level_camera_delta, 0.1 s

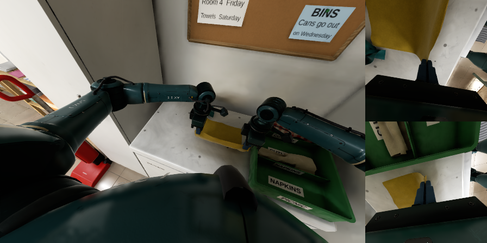R 268 471 273, 1 100 -2, -39 -1 -92, 2. L 75 474 354, -1 100 -3, -38 -3 -92, 2. Base. Camera 582, 0 75 66, 100 0 0

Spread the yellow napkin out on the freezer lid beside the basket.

R492519482495500502503 L492519482495500501503 B500500500
